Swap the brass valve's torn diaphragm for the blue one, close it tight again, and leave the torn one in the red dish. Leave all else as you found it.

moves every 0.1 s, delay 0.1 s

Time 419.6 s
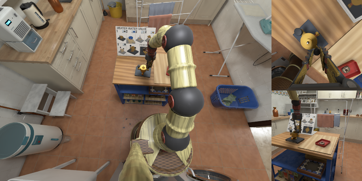C567 R535704406500600500583500555024e544564327

R501498498500508500500
R501498498500482500500
R501498500500460500500
R501499500500448500500
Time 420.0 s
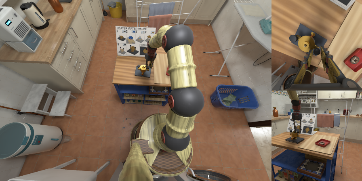C567 R535704406500600500584500554035e544564327

R501499500500442500500
R501498499500441500500
R501497499501441500500
R501498499501442500500
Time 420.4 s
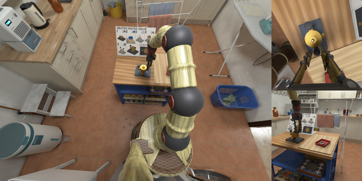C567 R535704406500600500507500600035e544564327

R501498498500442500500
R501499499500442500500
R501498499500441500500
R501498499500441499500
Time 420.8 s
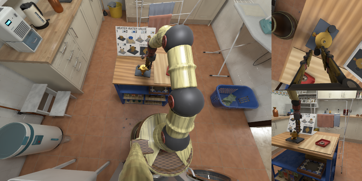C567 R535704406500600500439499580035e544564327

R501498499500441499500
R500498499500442500500
R501499499500442500500
R501498499500442500500
